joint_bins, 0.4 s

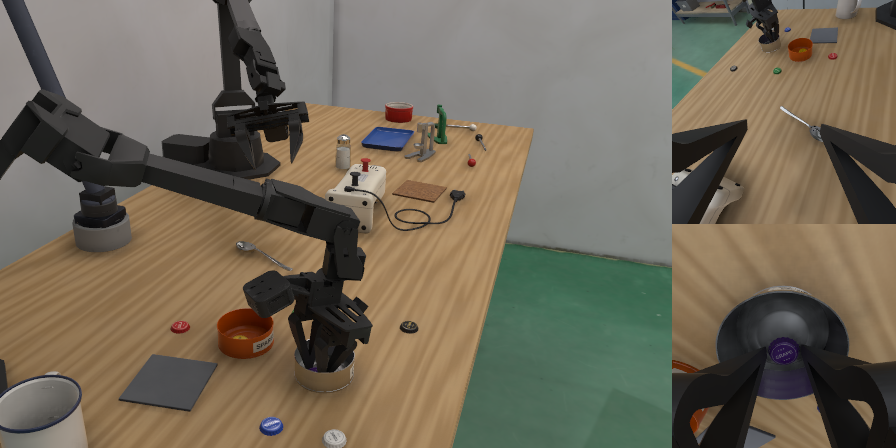R joints 27 40 70 -4 79 158, 502 -264 815, -11 -13 -98, 76 -65 0, 32. L joints 53 -8 125 22 17 137, 300 110 959, 35 -65 -68, -93 -29 -20, 66. Camera 703 -908 1332, -24 88 -41, 96 28 2

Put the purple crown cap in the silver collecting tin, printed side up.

128 122 118 129 141 125 128 128 128 128 128 128 128 255
